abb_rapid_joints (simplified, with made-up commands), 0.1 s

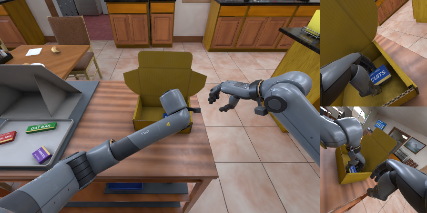R joints 8 56 0 130 68 -65 0, 532 -222 1009, 19 17 -97, 74 62 26, 29, tips 16 24 124, 26 70 124, 6 70 125, -15 70 121. L joints 42 12 -53 92 10 -85 62, 584 -68 878, 0 -1 -100, -100 6 0, 44, tips 15 -14 123, 26 -73 125, 6 -74 124, -15 -74 121. Torso joints 640. Base. Head 0 45. Camera 132 0 1398, 71 0 -71, 0 -100 0
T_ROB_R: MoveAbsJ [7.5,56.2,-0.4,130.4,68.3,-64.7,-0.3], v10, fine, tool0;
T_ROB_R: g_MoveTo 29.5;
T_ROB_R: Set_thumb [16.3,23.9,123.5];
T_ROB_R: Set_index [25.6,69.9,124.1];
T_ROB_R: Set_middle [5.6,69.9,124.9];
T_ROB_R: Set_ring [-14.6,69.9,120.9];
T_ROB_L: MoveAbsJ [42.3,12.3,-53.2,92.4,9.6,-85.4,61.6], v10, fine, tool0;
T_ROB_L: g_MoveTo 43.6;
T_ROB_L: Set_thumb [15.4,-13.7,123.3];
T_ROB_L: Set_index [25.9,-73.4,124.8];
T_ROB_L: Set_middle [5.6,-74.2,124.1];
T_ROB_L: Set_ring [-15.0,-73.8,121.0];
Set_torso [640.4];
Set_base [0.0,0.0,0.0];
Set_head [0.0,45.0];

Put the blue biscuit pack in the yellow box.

T_ROB_R: g_MoveTo 29.3;
T_ROB_R: Set_thumb [16.4,24.1,123.5];
T_ROB_R: Set_middle [5.6,69.8,124.8];
T_ROB_R: Set_ring [-14.5,69.9,120.8];
T_ROB_L: MoveAbsJ [42.3,12.3,-53.2,92.5,9.6,-85.5,61.6], v10, fine, tool0;
T_ROB_L: g_MoveTo 29.0;
T_ROB_L: Set_thumb [16.3,-20.6,122.9];
T_ROB_L: Set_index [25.9,-69.6,124.4];
T_ROB_L: Set_middle [5.6,-73.1,124.3];
T_ROB_L: Set_ring [-15.0,-72.4,121.2];
